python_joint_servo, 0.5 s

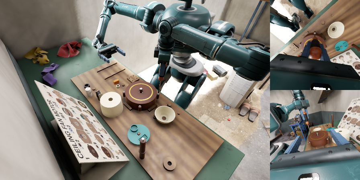R joints 110 72 -139 110 -163 -58 54, 383 -174 1009, 3 100 1, 100 -3 0, 100. L joints 111 40 -87 126 -68 93 -146, 318 115 1044, 0 -1 -100, 79 61 0, 29. Torso joints 360. Base. Camera 784 460 1485, -46 -54 -71, -75 66 -1
right.servo_j([1.925, 1.260, -2.428, 1.923, -2.837, -1.008, 0.936])
right.gripper.move(0.100)
left.servo_j([1.929, 0.704, -1.513, 2.201, -1.182, 1.631, -2.540])
left.gripper.move(0.029)
torso.move(0.360)
base.move(0.000, 0.000, 0.000)

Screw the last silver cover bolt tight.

left.servo_j([2.046, 0.706, -1.637, 2.198, -1.137, 1.547, -1.550])
left.gripper.move(0.000)
